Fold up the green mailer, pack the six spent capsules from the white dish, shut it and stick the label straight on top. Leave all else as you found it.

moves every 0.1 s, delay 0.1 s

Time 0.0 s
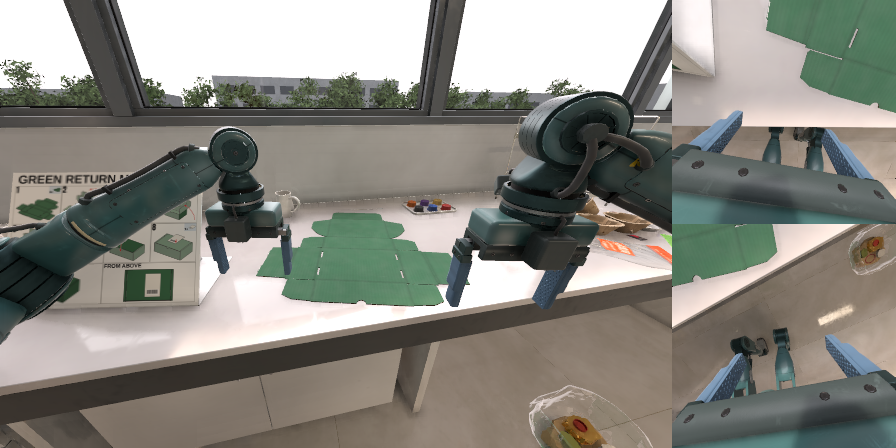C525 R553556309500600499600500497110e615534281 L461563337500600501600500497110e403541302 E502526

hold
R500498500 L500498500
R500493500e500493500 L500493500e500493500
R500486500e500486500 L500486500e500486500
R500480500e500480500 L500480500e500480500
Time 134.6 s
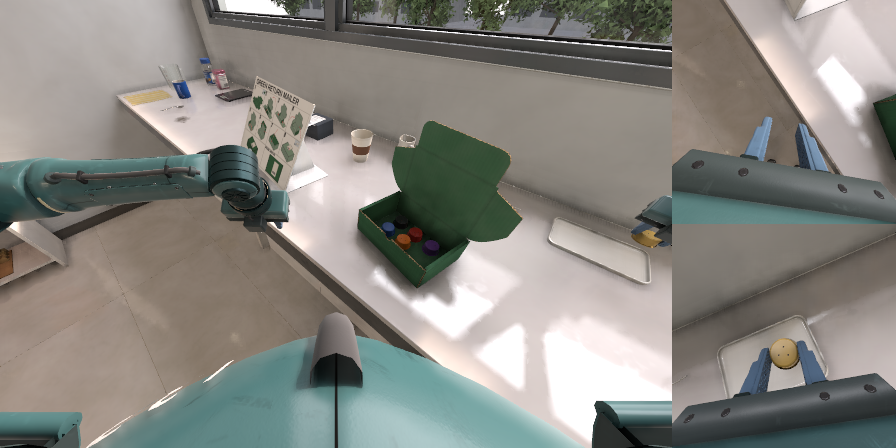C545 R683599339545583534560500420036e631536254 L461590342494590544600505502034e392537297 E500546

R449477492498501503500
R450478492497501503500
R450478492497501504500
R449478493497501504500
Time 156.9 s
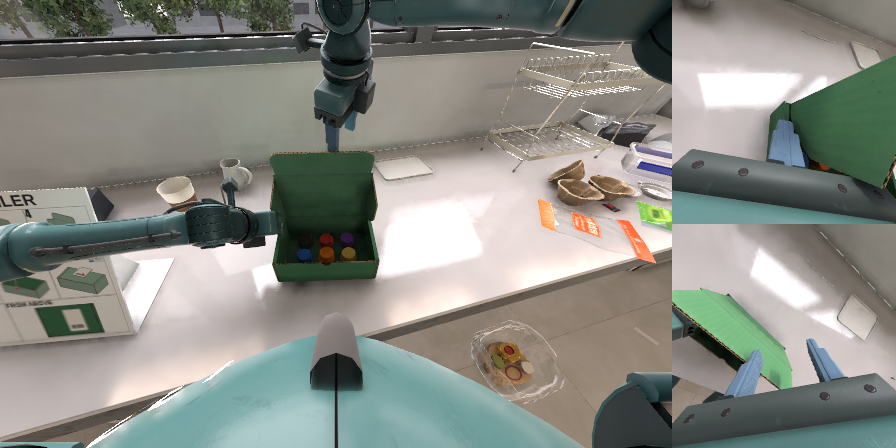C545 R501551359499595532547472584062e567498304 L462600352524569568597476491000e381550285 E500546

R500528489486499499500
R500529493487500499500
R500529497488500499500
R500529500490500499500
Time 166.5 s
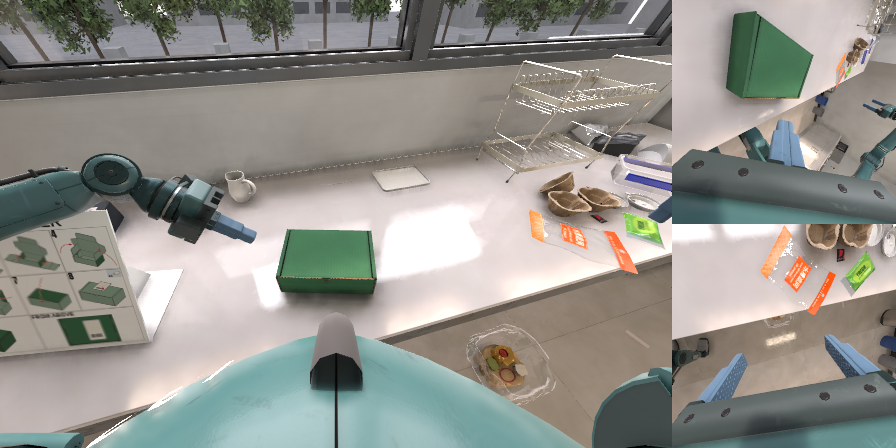C545 R658566329527596509591472530108e631527250 L458581324576565503564424502000e369541265 E500546

R500484499e500483500 L500484500e500483499
R500484500e500482500 L500483500e500482500
R500488500e500483500 L500487500e501483500
Re500490500 Le501490499
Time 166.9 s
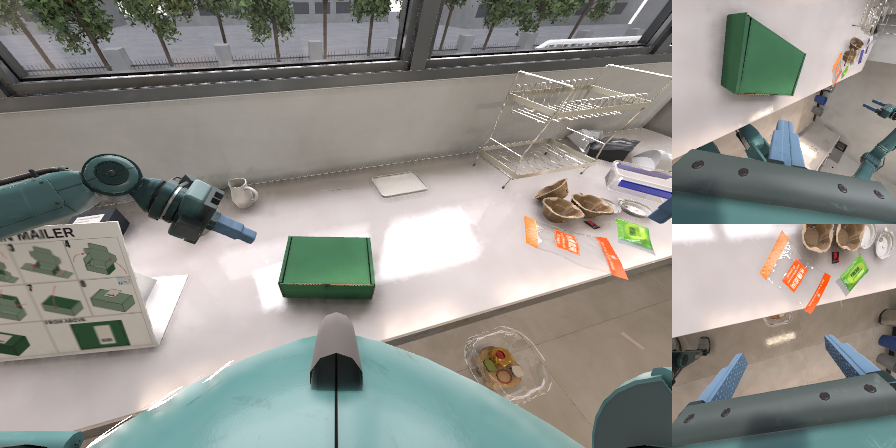C545 R658566329527596509591472530108e631527250 L458582324576565503564424502000e369541265 E500546

hold
hold
hold
R500498500
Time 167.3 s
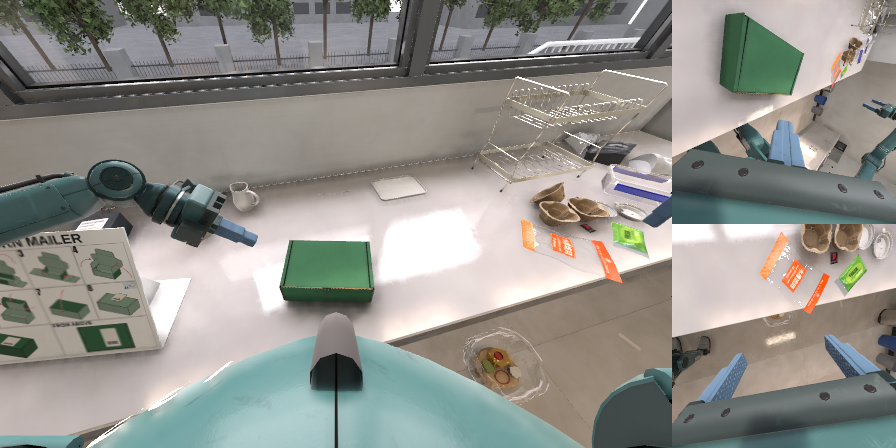C545 R658568329526596508591472530108e632528250 L458584324576565503564424502000e369542265 E500546

B500500501
B498503507
B494508518
B490514530
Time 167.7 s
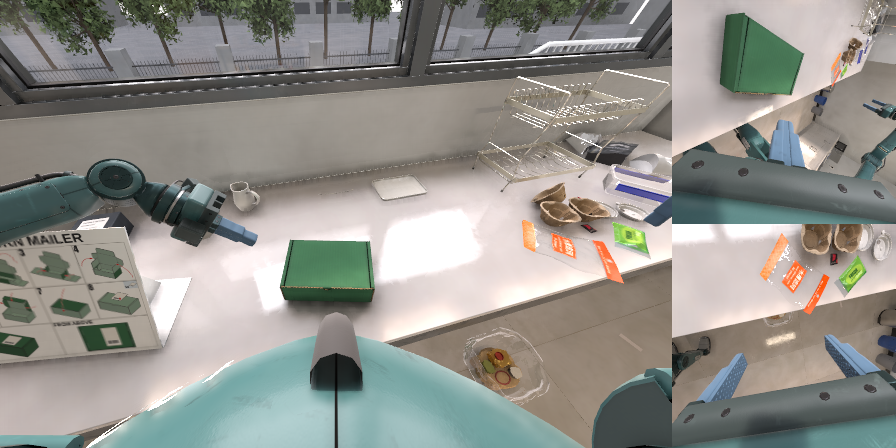C545 R658568329526596509591472530108e631528250 L458584324576565503565424502000e368542265 E500546

R498498499 B487518541
B484523552
B481527561
B478530567
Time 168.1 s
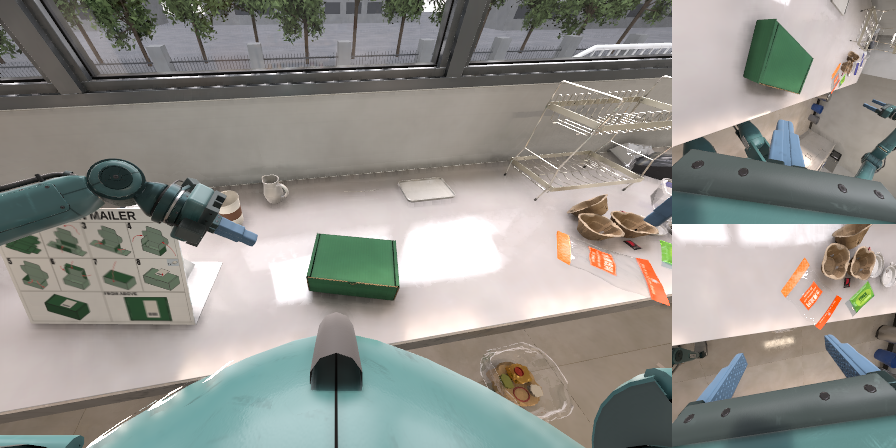C545 R658568329526596509591472530108e631528250 L458584324576565503565424502000e369542265 E500546

B476532573
B474533577
B474534579
B473534580
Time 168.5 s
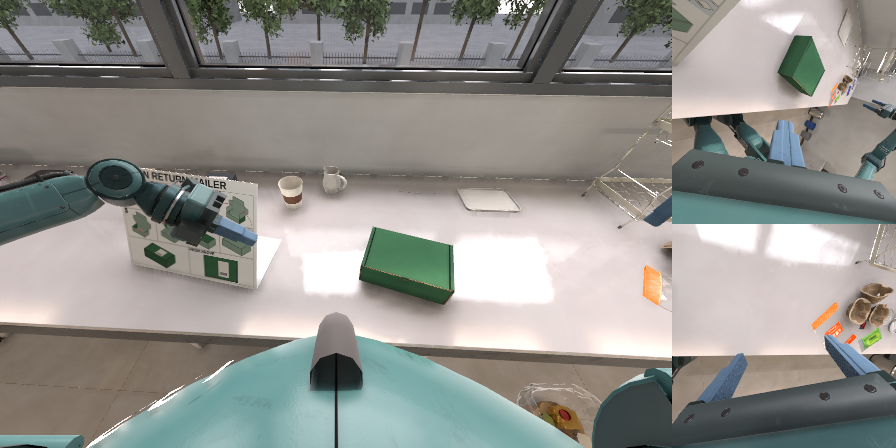C545 R658568329527596508591472530108e632528250 L458584324576564503564424502000e369542265 E500546

B475533577
B476532574
B478530568
B480526560
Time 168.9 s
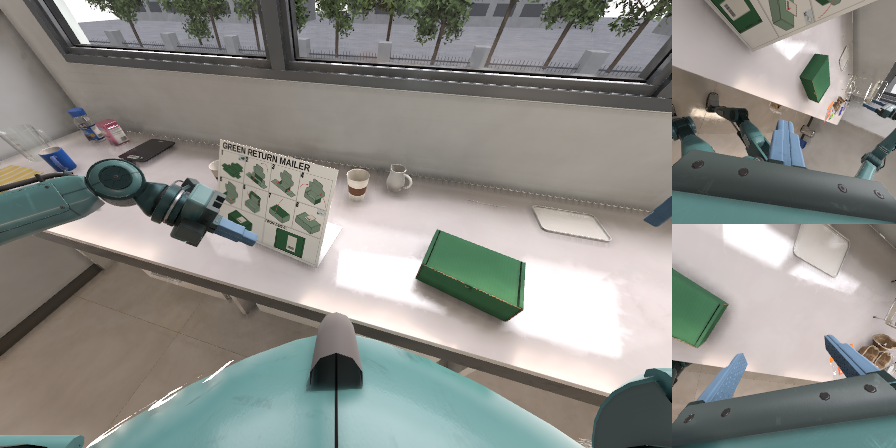C545 R658568329527596508591472530108e632528250 L458584324576564503564424502000e369542265 E500546

B483523551
B487518542
L501500500 B491514531
B494508519
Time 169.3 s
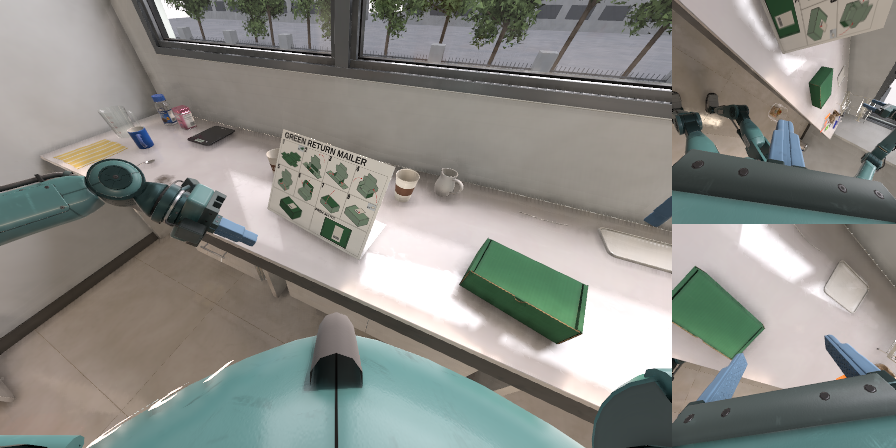C545 R658568329527596508591472530108e632528251 L458584324576564503564423502000e369542265 E500546

B498503509
B503500508
B510500516
B516501529
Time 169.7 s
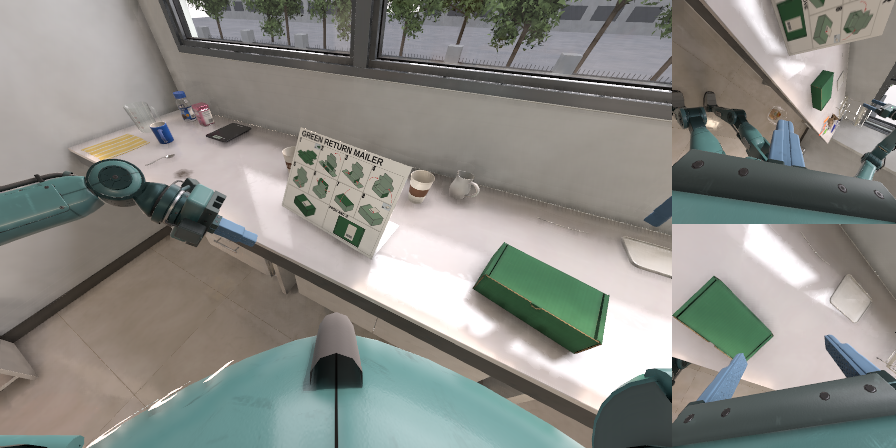C545 R658568329527596509591472530108e631528251 L458583324576564503564424502000e369542265 E500546

B522502541
B527502552
B531502561
B534502568
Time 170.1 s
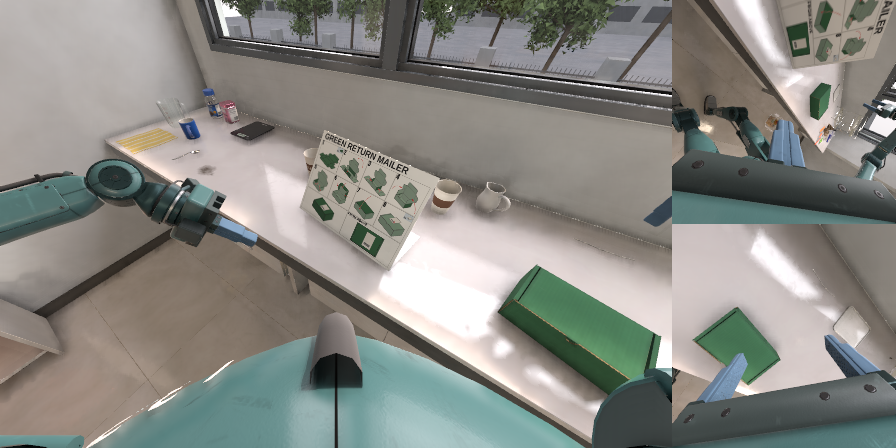C545 R658568329526596509591472530108e632528250 L458584324576565503565424502000e369542265 E500546

B537503573
B540504577
B541504579
B541503579
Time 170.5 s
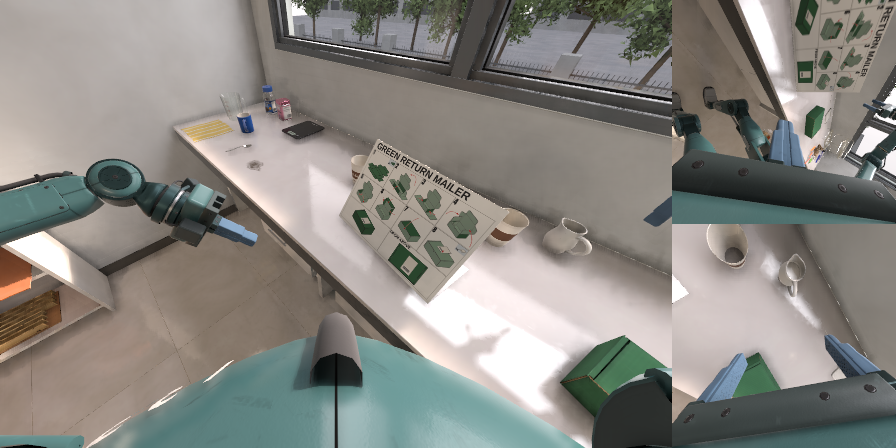C545 R658568329526596509591472530108e631528250 L458583324576565503565424502000e369542265 E500546

B540503577
B538503574
B536503569
B532502561
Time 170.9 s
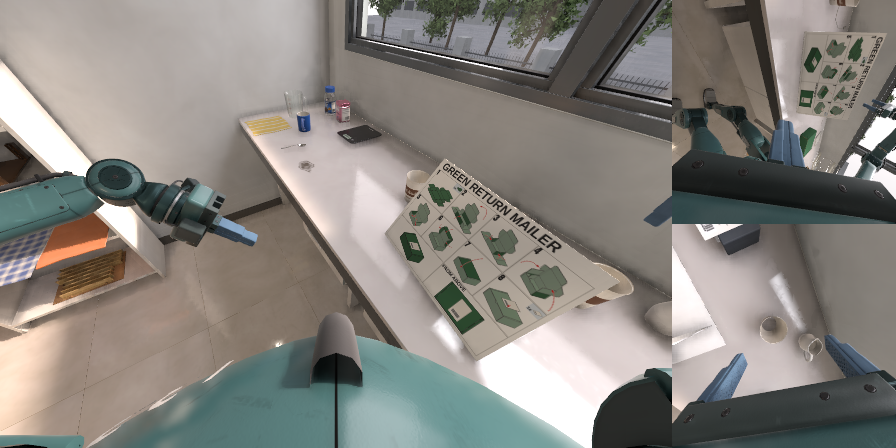C545 R658568329526596508591472530108e631528250 L458583324576565503565424502000e369542265 E500546

B527502553
B521501543
B516501531
B510500519
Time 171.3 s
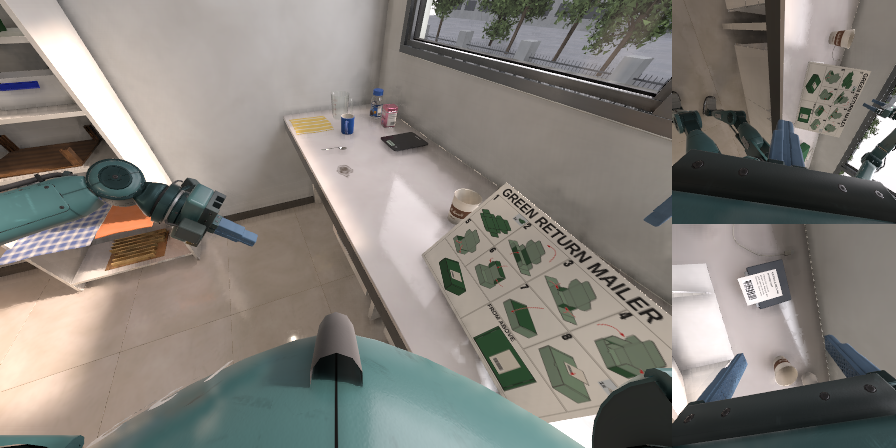C545 R658568329527596508591472530108e632528250 L458584324576564503564424502000e369542264 E500546

B504500508
hold
hold
hold
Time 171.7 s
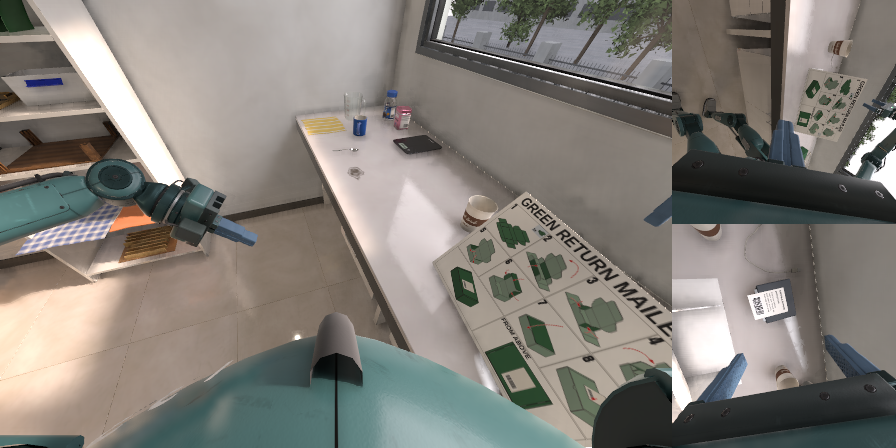C545 R658568329527596508591472530108e632528250 L458584324576565503564424502000e369542265 E500546

hold
R500523507
R500546512
R501556515
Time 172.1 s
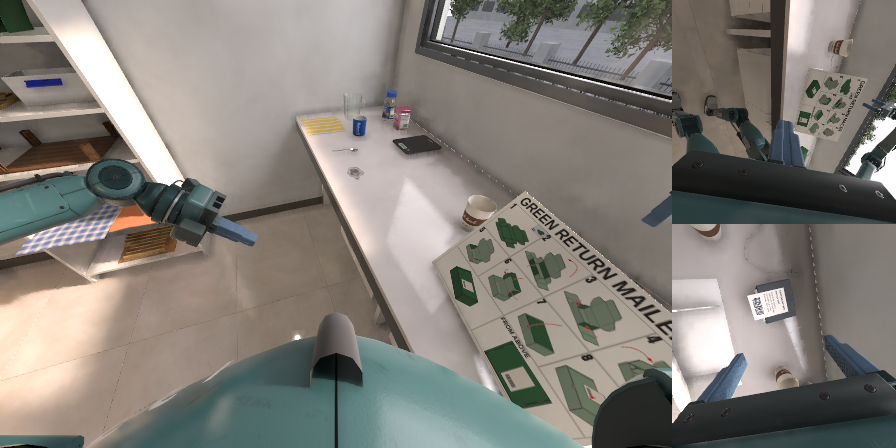C545 R658571330527596509591472530108e632529251 L458584324576564503564424502000e369542265 E500546

R501555516500501500500
R500555516
R500556516
R501556516
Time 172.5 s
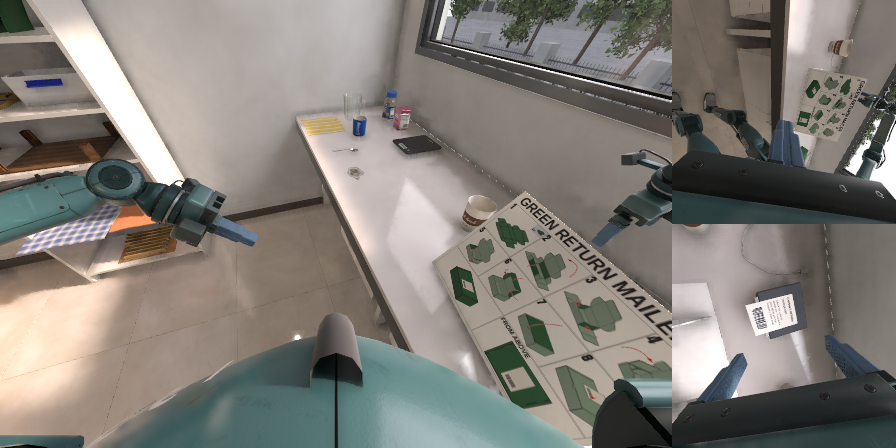C545 R658595336526596508592473529108e630530258 L458584324576565503565424502000e369542265 E500546

R501552515
R500532509
R500512504
hold
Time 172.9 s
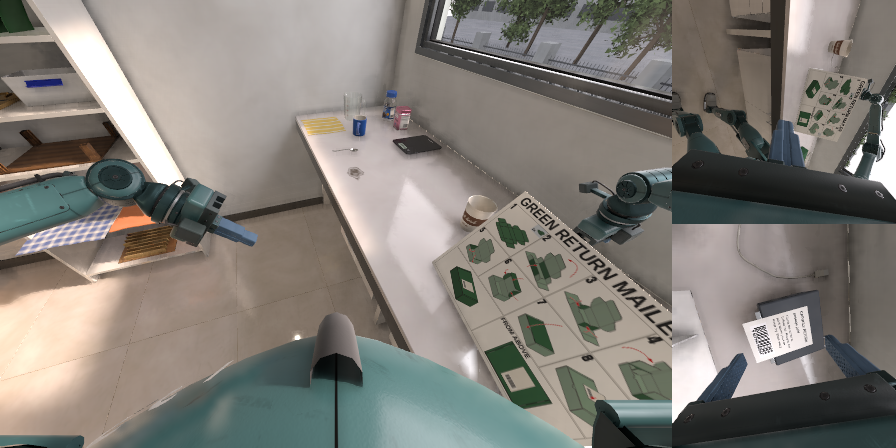C545 R658615341526596508592473529108e626535268 L458584324576565503565424502000e369542265 E500546

hold
hold
hold
R500500499
hold
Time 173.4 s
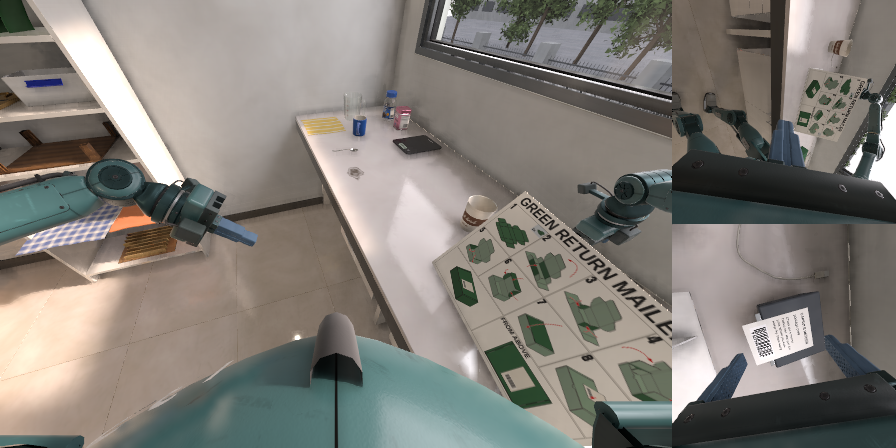C545 R658615342526596508592473529108e626535269 L458584324576565503565424502000e369542265 E500546

R500500499
hold
hold
R500511500
R500521501
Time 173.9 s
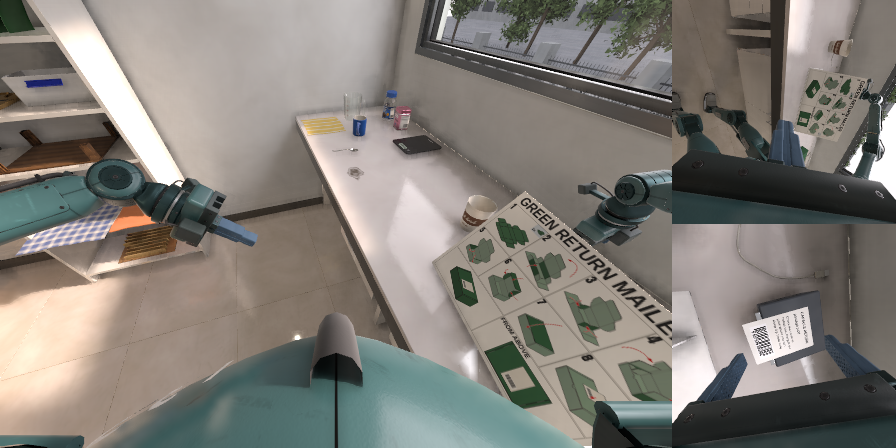C545 R658615342526596508592473529108e626535268 L458584324576565503564424502000e369542265 E500546

R500524501
R501521501
R504521502
R507521503
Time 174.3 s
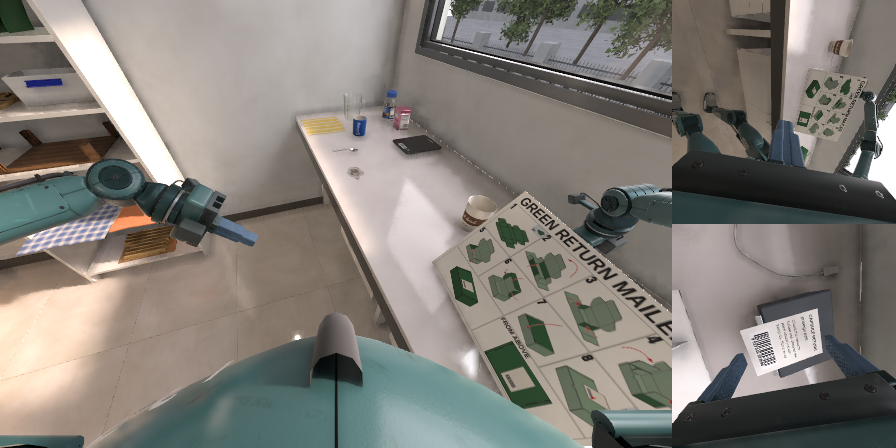C545 R658625342526596508592473529108e625539272 L458584324576565503565424502000e369542265 E500546

R507514502
R504504501
R503494501
R502488500
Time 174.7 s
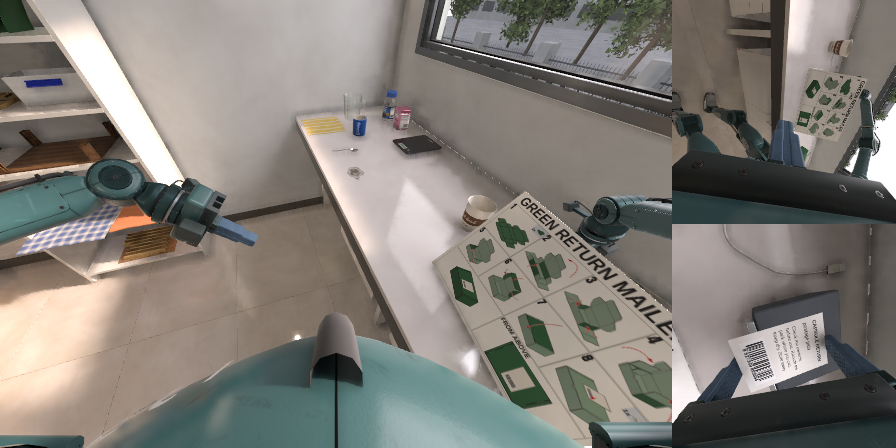C545 R660630342526596508592473529108e623543275 L458584324576565503565424502000e369542265 E500546

R503487501
R504488501
R502491500
R499494499500501500486
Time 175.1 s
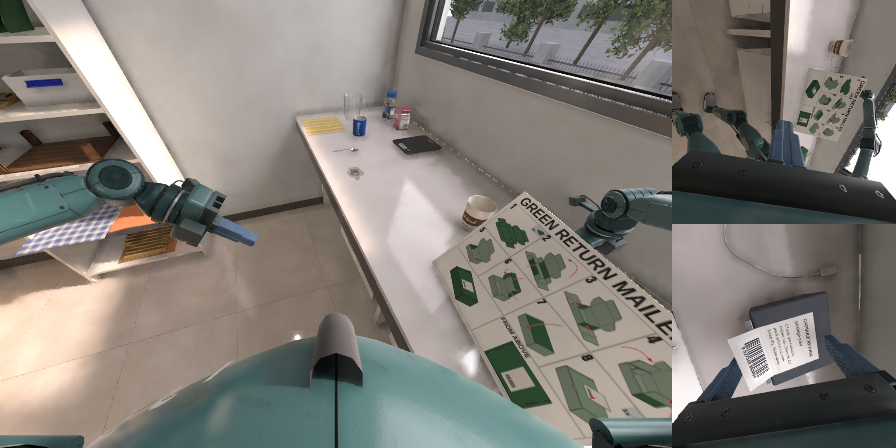C545 R662626343526596508592473529108e623541274 L458584324576565503564424502000e369542265 E500546

R497497499
R497499499500500500477
R497500500
R497501500500500499481
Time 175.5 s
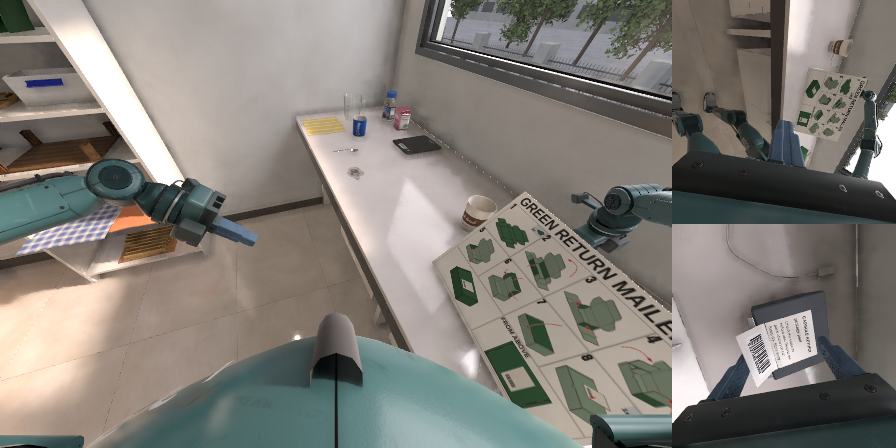C545 R661623343526596508592473529087e625540273 L458584324576564503564424502000e369542265 E500546

R497501499
R498501499500500500481
R497502499500500500500
R497502499500500500481
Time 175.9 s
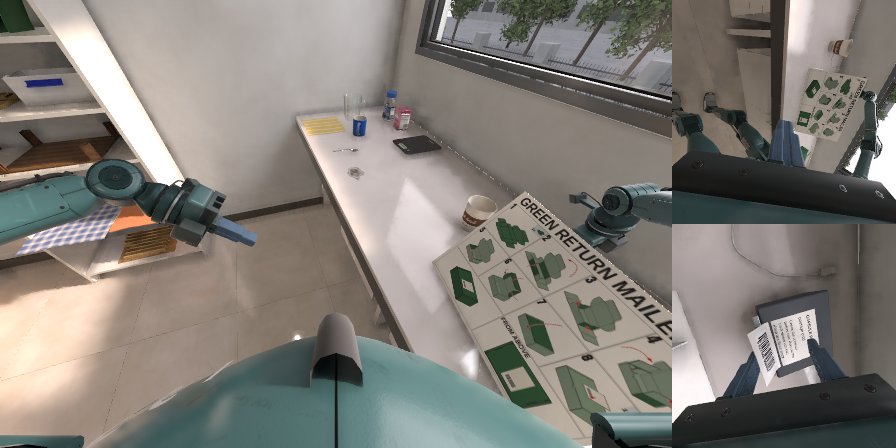C545 R659623342526596508592473529059e625539272 L458584324576564503564424502000e369542265 E500546

R496500499
R495498499500500500482
R495499499
R495500499500500500482
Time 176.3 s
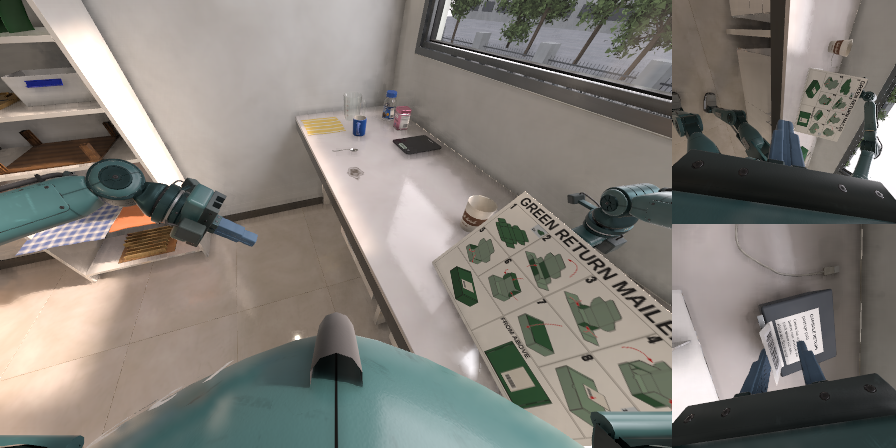C545 R657623342526596508592473529031e625539271 L458584324576565503564424502000e369542265 E500546

R496500498
R496499498
hold
hold
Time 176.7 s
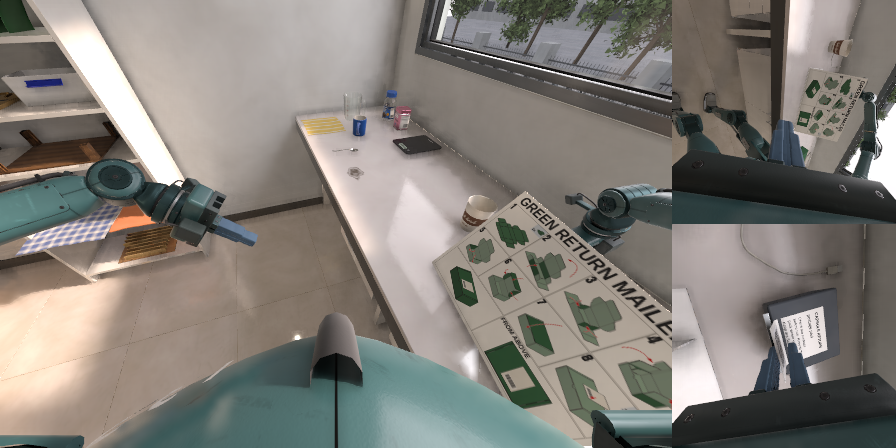C545 R655623341526596508592473529013e626538269 L458584324576565503564424502000e369542265 E500546

hold
R499500500500500500487
hold
R500500500
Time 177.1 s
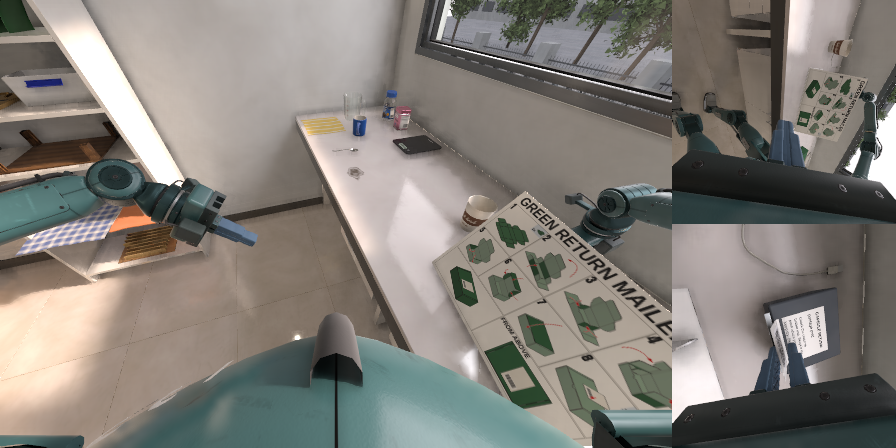C545 R655623341526596508592473529008e626538269 L458584324576565503565424502000e369542265 E500546

hold
hold
hold
R501493500
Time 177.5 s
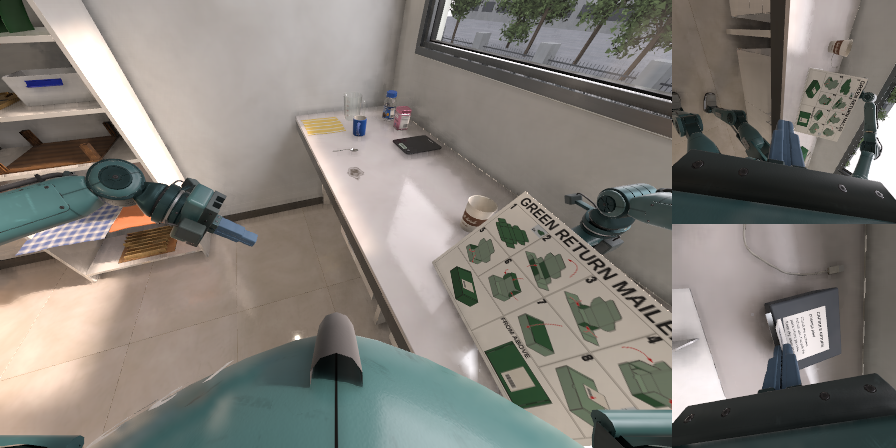C545 R655623341526596508592473529000e626538269 L458584324576565503564424502000e369542265 E500546

R501479500
R500466500
R497459499
R494456498
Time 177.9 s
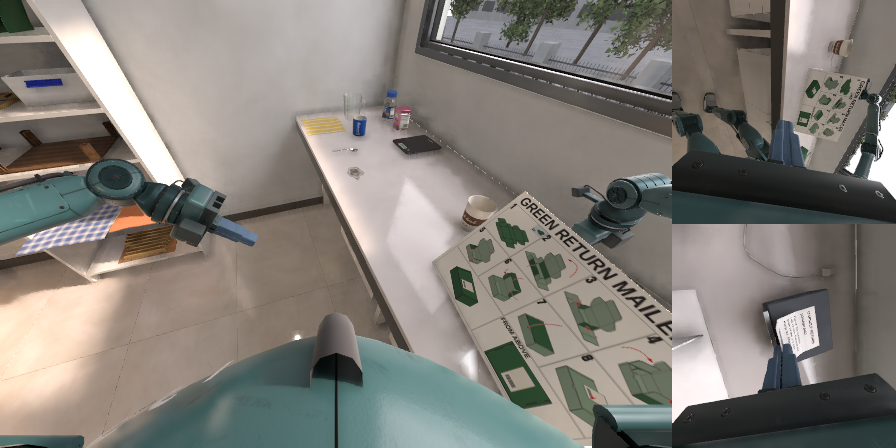C545 R655615341526596508592473529000e627536266 L458584324576565503565424502000e369542265 E500546

R494456498
R494456498500500498500
R492456498501500495500
R490457497503500492500e503490487
